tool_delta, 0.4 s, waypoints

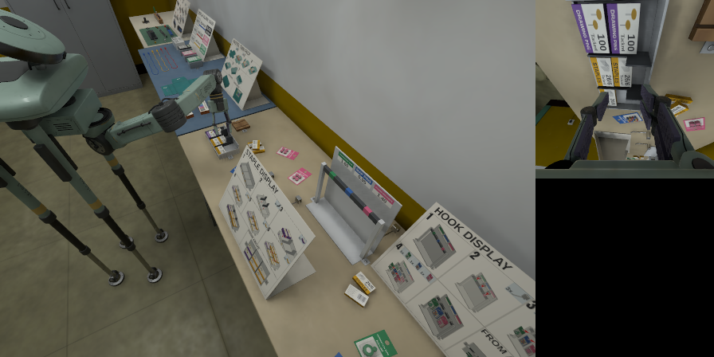R -235 761 1048, 11 91 -40, 89 9 45, 51. Base. Camera 847, -1 73 68, 100 2 0

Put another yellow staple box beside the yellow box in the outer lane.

R434568498486532533507 B500500500
